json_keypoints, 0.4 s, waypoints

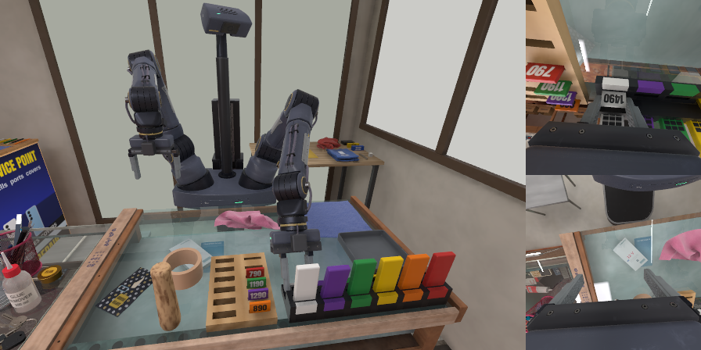R 387 -183 1101, 0 0 -100, 0 100 0, 110. L 704 202 961, 57 3 -82, -6 100 0, 43. Base. Camera 1100 83 1405, -91 8 -40, 8 100 2
{"right": {"points": [387.0, -182.5, 1221.1, 386.9, -247.5, 1101.2, 386.7, -117.5, 1101.1]}, "left": {"points": [635.7, 198.3, 1059.0, 702.4, 233.8, 960.5, 706.1, 170.9, 960.6]}, "base": [0.0, 0.0, 0.000]}

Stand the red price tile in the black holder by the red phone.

{"right": {"points": [387.1, -182.4, 1221.0, 387.1, -247.5, 1101.1, 387.0, -117.5, 1101.0]}, "left": {"points": [635.7, 198.3, 1059.0, 702.0, 241.3, 960.6, 706.6, 163.4, 960.6]}}
